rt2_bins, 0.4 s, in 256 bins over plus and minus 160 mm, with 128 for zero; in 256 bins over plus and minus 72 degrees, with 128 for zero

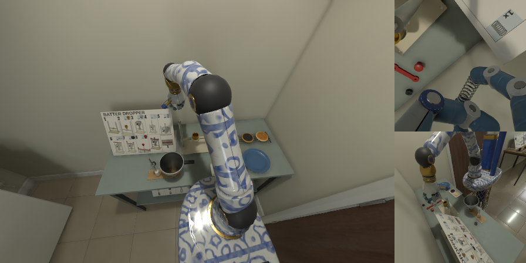R 611 120 287, 21 -2 -98, 96 21 20, 37, tips 0 28 102, 18 11 148, -26 16 149. Base. Camera 14 135 805, 61 -13 -78, -21 -98 0

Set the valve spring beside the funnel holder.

0 98 193 112 127 138 144 194 128 128 128 128 128 128 128 128 128 128 128 128
